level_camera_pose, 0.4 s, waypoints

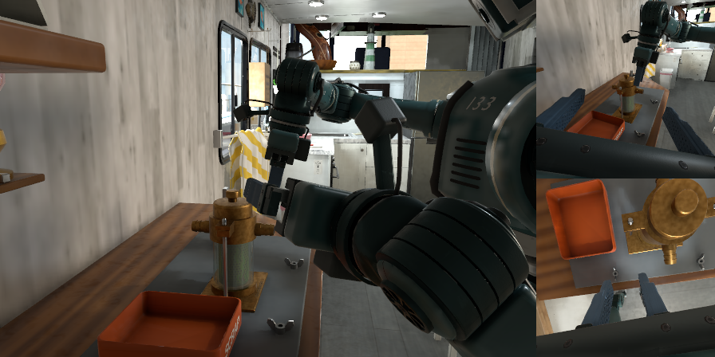R 6 174 686, -21 98 1, 8 1 100, 37. L 41 108 411, -29 7 95, 93 26 26, 110. Base. Camera 1316, 0 20 98, 100 0 0
R502544421479598501508501600037 L510527353471507595593526526110 B500500500

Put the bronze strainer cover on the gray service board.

R493534445441581498495499600043
